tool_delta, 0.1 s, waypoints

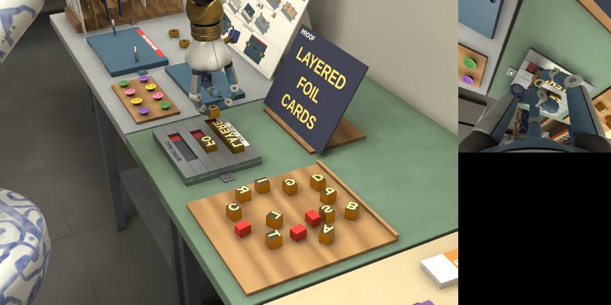R -63 632 1156, 0 100 1, 43 0 -91, 29, tips 0 28 103, 17 9 146, -17 9 147. Base. Camera 689, -2 54 84, 100 4 0

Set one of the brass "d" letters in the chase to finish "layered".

R500500503500495501486t500500500i494499499m506500498 B500501500
